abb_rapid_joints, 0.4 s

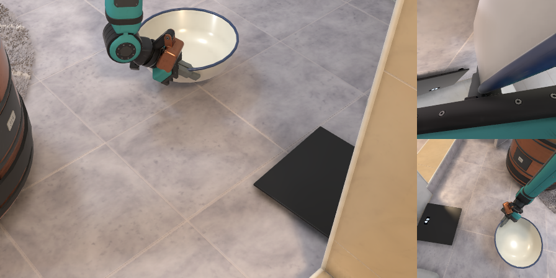R joints -78 68 119 14 -59 21, 251 689 125, 35 70 -62, -76 60 25, 3. Camera 1133 -64 1096, -51 47 -72, 67 74 1
MoveAbsJ [-78.2,68.4,119.1,13.7,-59.2,20.6], vmax, fine, tool0;
g_MoveTo 2.8;

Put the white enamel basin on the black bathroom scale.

MoveAbsJ [-77.2,68.3,119.2,12.3,-59.7,21.9], vmax, fine, tool0;
g_MoveTo 0.3;
